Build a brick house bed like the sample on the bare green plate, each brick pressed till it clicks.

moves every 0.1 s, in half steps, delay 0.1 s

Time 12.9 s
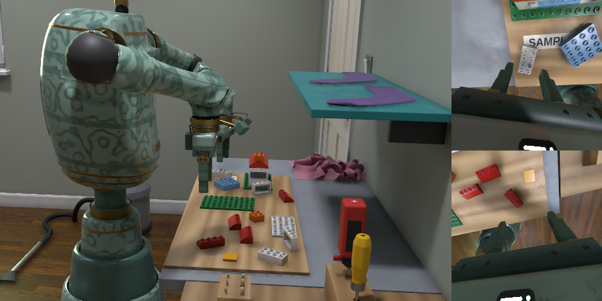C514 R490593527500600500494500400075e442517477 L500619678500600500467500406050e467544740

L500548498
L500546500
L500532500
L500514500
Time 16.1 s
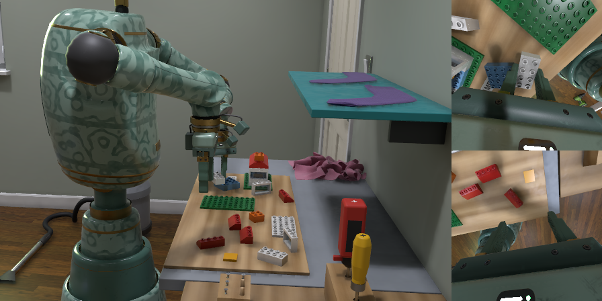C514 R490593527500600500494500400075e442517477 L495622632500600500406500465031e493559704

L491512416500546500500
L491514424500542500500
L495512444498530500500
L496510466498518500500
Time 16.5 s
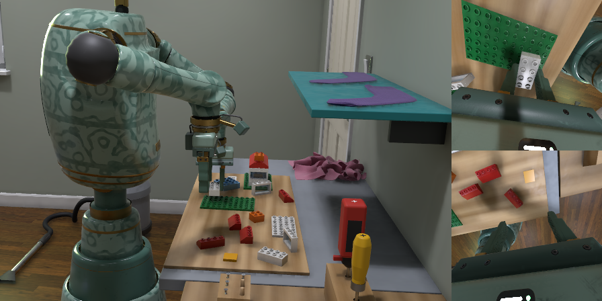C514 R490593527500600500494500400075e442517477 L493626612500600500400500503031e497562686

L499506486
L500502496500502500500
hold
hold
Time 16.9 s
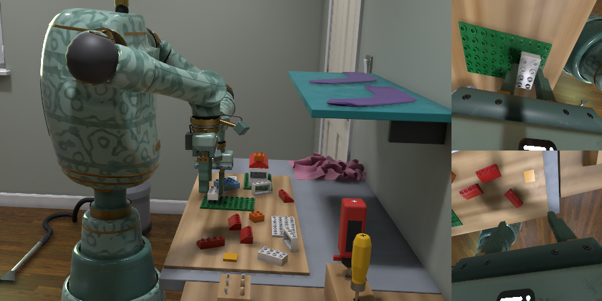C514 R490593527500600500494500400075e442517477 L493627609500600500400500508031e496564681

hold
hold
L498498502
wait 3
L496504498498500500500
L492510496498498500500
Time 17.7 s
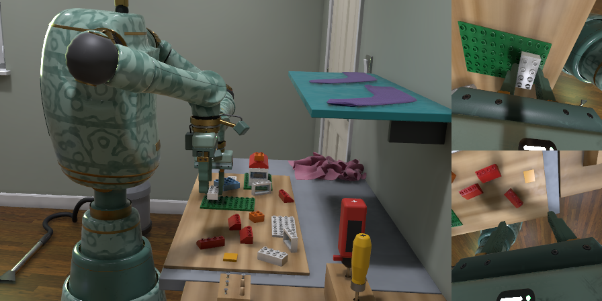C514 R490593527500600500494500400075e442517477 L493627609500600500400500508031e496563682

L494512496
L498512498
L500510500
L500506498
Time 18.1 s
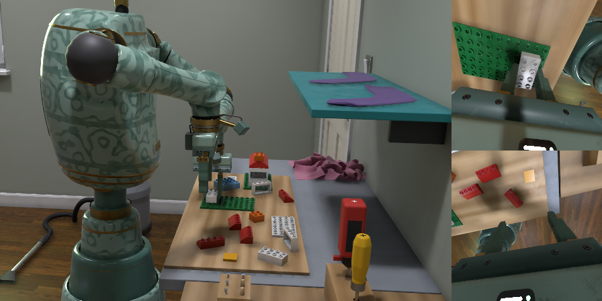C514 R490593527500600500494500400075e442517477 L492629609500600499400500507031e495565681

L500502500
L502502502
hold
L500502504
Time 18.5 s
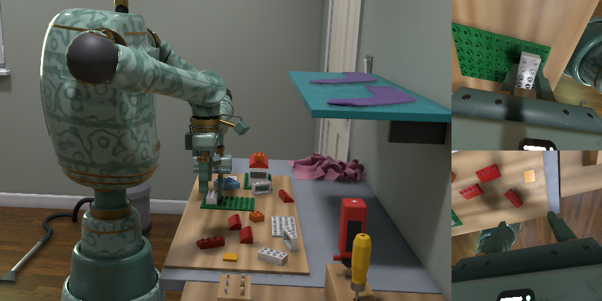C514 R490593527500600500494500400075e442517477 L492630609500600499400500507031e495566681

L498502504
L496502502500500500500
L496502500
L496502498
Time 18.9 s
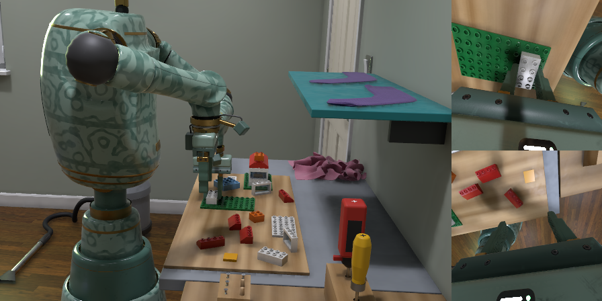C514 R490593527500600500494500400075e442517477 L492630609500600499400500507031e495566682

L498502498
L500502498
hold
L502502500
hold
L500502500
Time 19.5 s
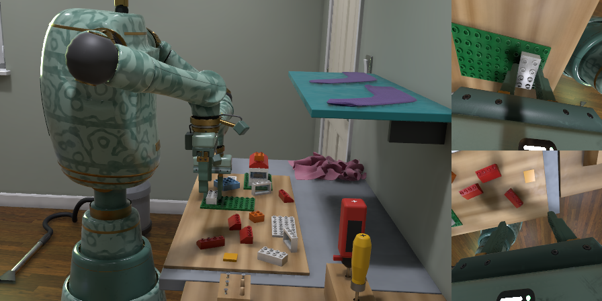C514 R490593527500600500494500400075e442517477 L492630609500600499400500507031e495566681

L498506500
L498510502
L498512502
L498516502
L498520502
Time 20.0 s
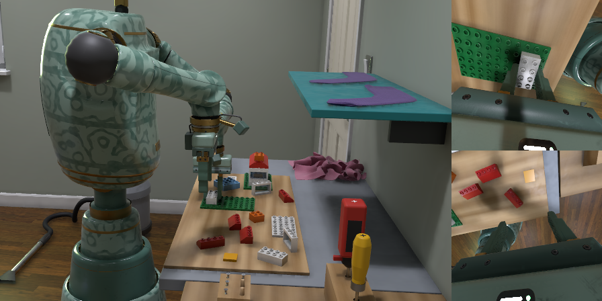C514 R490593527500600500494500400075e442517477 L492630609500600499400500507031e495566681

L498524504
hold
hold
L498508502
L498502502502500500511
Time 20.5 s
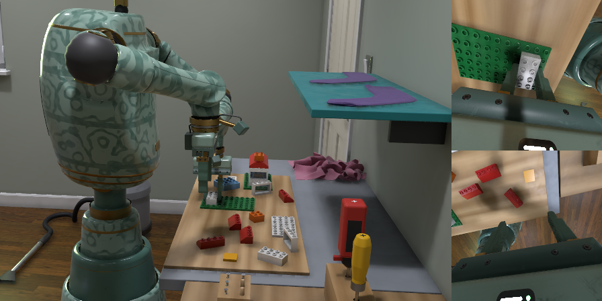C514 R490593527500600500494500400075e442517477 L492631609500600498400500507031e495566682

L498500502
L500498500
hold
L500496500
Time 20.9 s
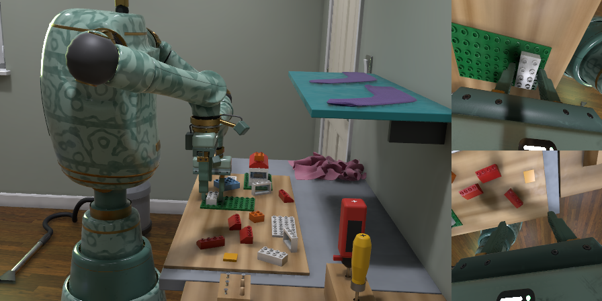C514 R490593527500600500494500400075e442517477 L492631609500600499400500507042e495566681

L500488500
L502474502500498500500
L517460511500492500500
L533452522500488500536
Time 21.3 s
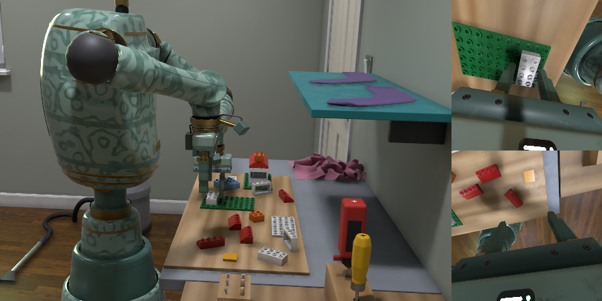C514 R490593527500600500494500400075e442517477 L492629609500600499400500507042e496564681

L554462535500480500500
L569478544500474500500
L575486548500472502500
L577488548500472500500
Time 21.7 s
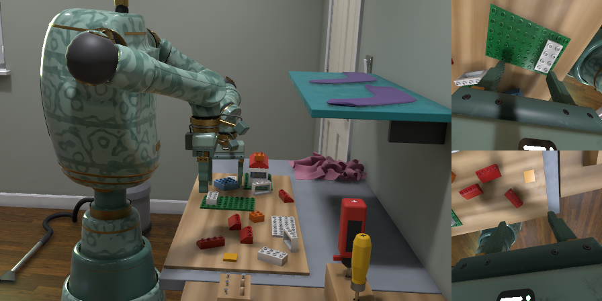C514 R490593527500600500494500400075e442517477 L504620616500600499400500492078e499558689

L577492548500472500500
L575494548500472500500
L571494546502474498500
L563494540502476498500
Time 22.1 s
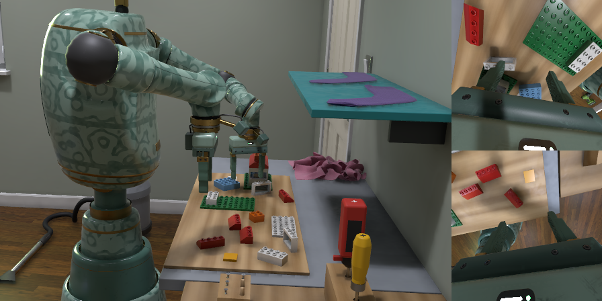C514 R490593527500600500494500400075e442517477 L519619625499600499404499473078e499554695

L546496529500482500500
L527498516500490500500
L512498507500496498500
hold
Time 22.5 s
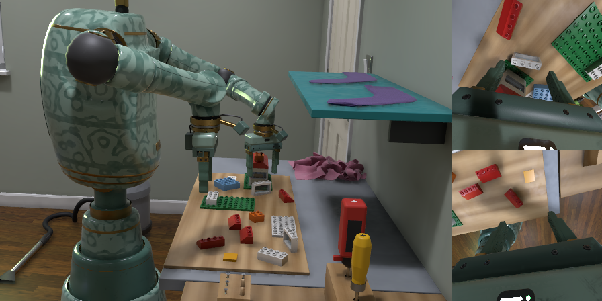C514 R490593527500600500494500400075e442517477 L531618633499600500409499458078e499552697

hold
hold
hold
L496512498500498500500
L494524496
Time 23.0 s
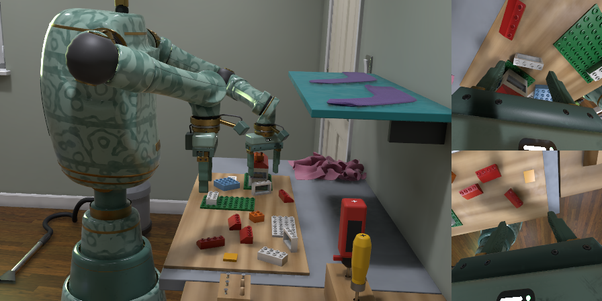C514 R490593527500600500494500400075e442517477 L532618633500600500409500458078e499552698

L496532496
L498538498
L498540500
L500538502
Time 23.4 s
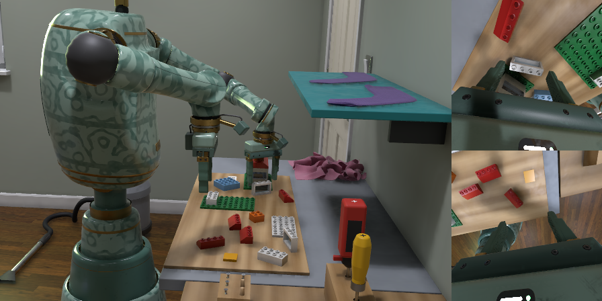C514 R490593527500600500494500400075e442517477 L531624633500600500410500457078e498556696

L500526500
L498514500
L500506500
hold
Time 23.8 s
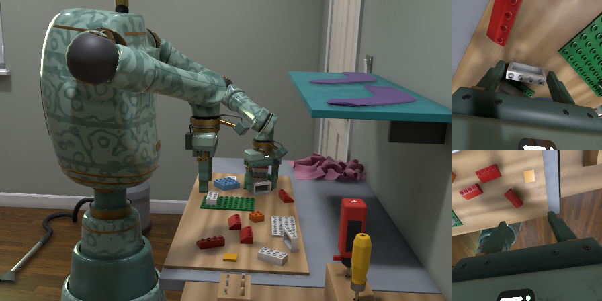C514 R490593527500600500494500400075e442517477 L531631633500600500410500457078e497559695

hold
L500498500500500500460
L500498500500500500460
L498498500500500500460
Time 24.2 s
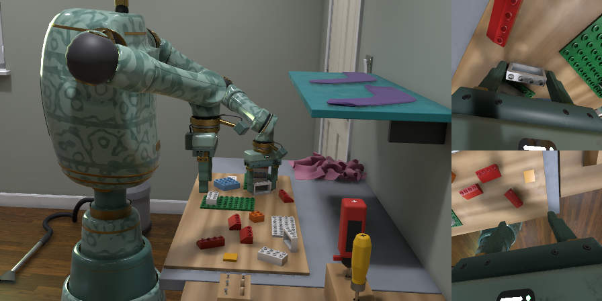C514 R490593527500600500494500400075e442517477 L531631633500600500410500457063e496559694

L498498500500500500490
L500500500500500500490
L500500500500500500490
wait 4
L498484500500498500500
L494468496500494500500
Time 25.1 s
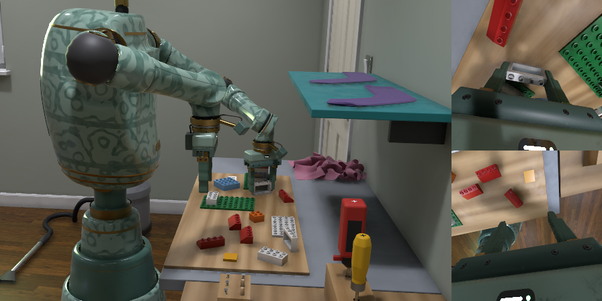C514 R490593527500600500494500400075e442517477 L531631633500600500410500457063e497559694

L473460486500482500500
L450462473500466500500
L438472466500454500500
L430482460500448500500
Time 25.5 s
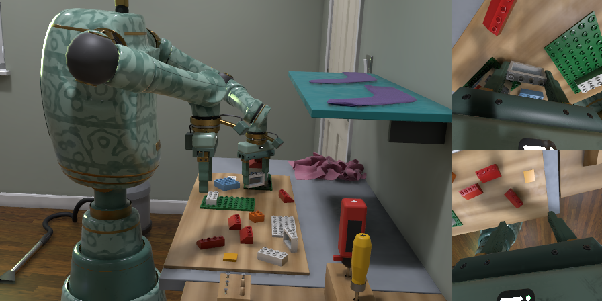C514 R490593527500600500494500400075e442517477 L524623629501600500420500441063e498556696

L425486456500446500500e503506480
L425488456498446500500
L425492458498446500500
L425494458500446500500
